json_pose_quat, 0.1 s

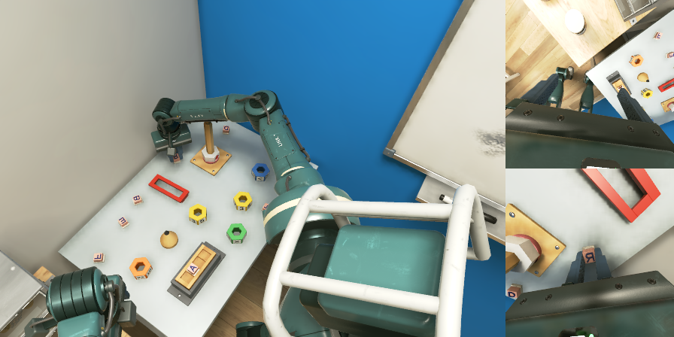R 354 -651 23, 0 1 -100, 96 29 0, 20. L 411 -66 304, 0 0 -100, 0 -100 0, 110. Base. Camera 221 101 1018, -9 -56 -82, -99 11 4
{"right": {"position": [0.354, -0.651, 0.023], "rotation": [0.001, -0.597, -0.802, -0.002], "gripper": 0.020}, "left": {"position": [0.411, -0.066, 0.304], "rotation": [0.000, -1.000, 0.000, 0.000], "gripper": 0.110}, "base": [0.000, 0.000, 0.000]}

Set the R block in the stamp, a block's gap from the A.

{"right": {"position": [0.351, -0.634, 0.046], "rotation": [0.001, -0.645, -0.764, -0.002], "gripper": 0.015}}
